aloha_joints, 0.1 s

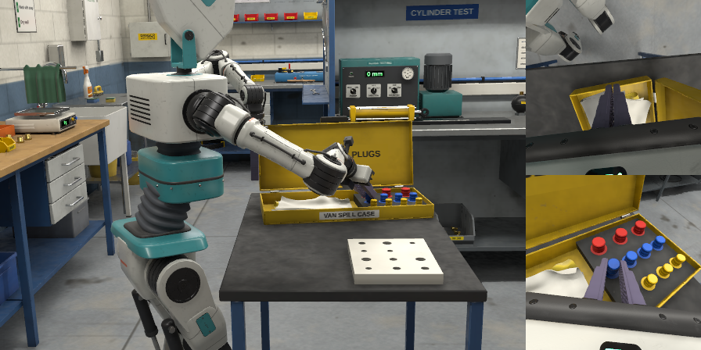R joints 51 44 -67 103 -151 46 43, 618 -135 61, 73 31 -61, 40 -92 0, 22. L joints 109 21 -106 123 101 -73 69, 310 45 125, 0 0 -100, 49 87 0, 3. Torso joints 369. Base. Camera -621 -1687 576, 47 85 -22, 87 -49 -3
[1.905, 0.368, -1.841, 2.152, 1.760, -1.280, 1.197, 0.02, 0.883, 0.772, -1.173, 1.795, -2.630, 0.810, 0.756, 0.17, 0.369, 0.000, 0.000, 0.000]

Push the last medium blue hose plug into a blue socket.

[1.905, 0.368, -1.841, 2.152, 1.760, -1.280, 1.197, 0.05, 0.870, 0.767, -1.174, 1.783, -2.643, 0.797, 0.757, 0.00, 0.369, 0.000, 0.000, 0.000]
